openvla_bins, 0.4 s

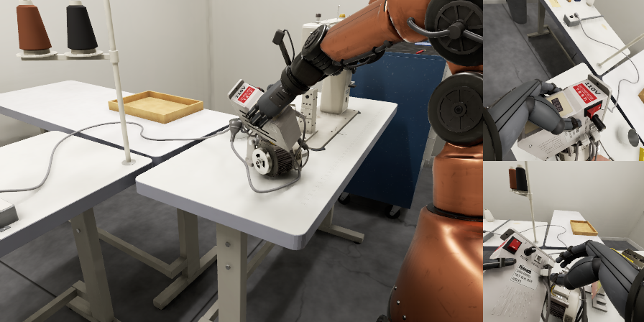R 114 -173 904, -61 79 -1, -54 -41 74, 20, tips 12 23 105, 20 55 106, 6 56 106, -8 34 55. L 42 -127 831, -21 3 98, 62 -77 16, 49, tips 13 -10 104, 17 -71 105, 3 -71 105, -11 -72 102. Camera 471, 1 -91 -42

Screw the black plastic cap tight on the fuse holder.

129 128 128 186 56 129 63 128 128 128 128 128 128 128 128 128 128 128 128 128 128 128 128 128 128 106 128 128 128 128 128 128 128 128 128 128 128 128
